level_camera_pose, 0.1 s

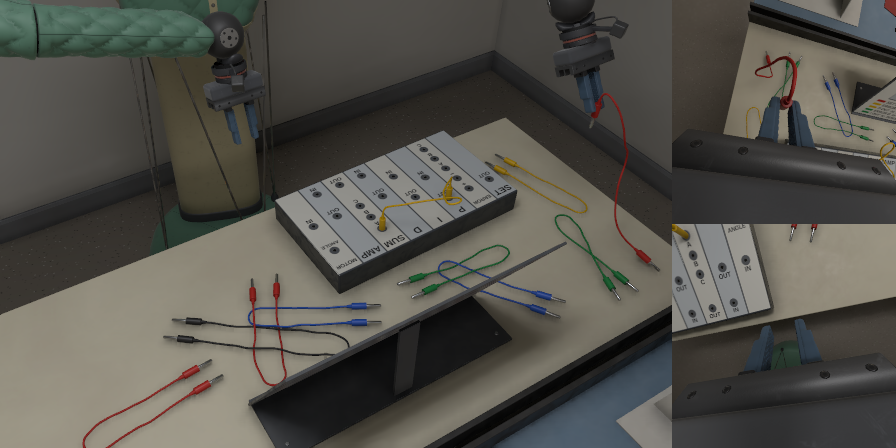R -188 905 1197, 16 95 -27, -85 0 -52, 29. L 508 823 1184, 29 82 -49, -85 -1 -52, 12. Camera 1938, 0 70 72, 100 0 0
R453726549516595473415500448029 L627706546529582451415499448012

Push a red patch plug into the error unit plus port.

L613713549531581450416499445000
